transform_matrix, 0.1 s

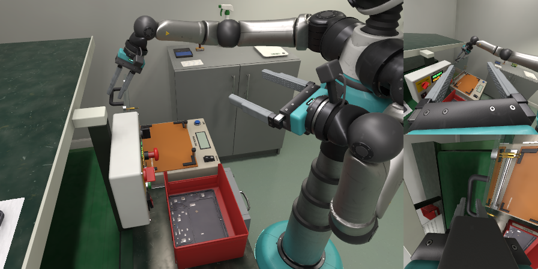R 647 -294 297, 53 6 -84, -85 1 -53, 24. L 346 105 488, 45 -89 -7, -85 -45 27, 80. Camera 540 563 745, -16 -78 -60, -98 21 0
right matrix: 0.026 -0.846 0.533 0.647 -0.998 0.006 0.057 -0.294 -0.051 -0.533 -0.844 0.297; gripper: 0.024
left matrix: 0.270 -0.852 0.450 0.346 0.061 -0.451 -0.890 0.105 0.961 0.268 -0.070 0.488; gripper: 0.080

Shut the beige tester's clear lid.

right matrix: 0.024 -0.859 0.511 0.644 -0.998 0.008 0.062 -0.293 -0.057 -0.511 -0.857 0.297
left matrix: 0.269 -0.851 0.450 0.346 0.061 -0.452 -0.890 0.105 0.961 0.267 -0.070 0.488
